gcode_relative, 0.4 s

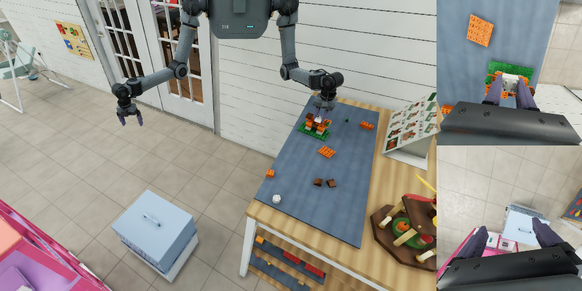R 415 -602 916, 0 0 -100, 0 100 0, 94. L 437 431 994, 0 0 -100, -55 -84 0, 31. Base. Camera 1385 -20 1698, -71 -6 -70, -6 100 -2

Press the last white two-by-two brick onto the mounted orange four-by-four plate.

T2 G91 G1 X-10.9 Y47.4 Z9.1 A-0.1 B-0.1 C-0.9 S0.3
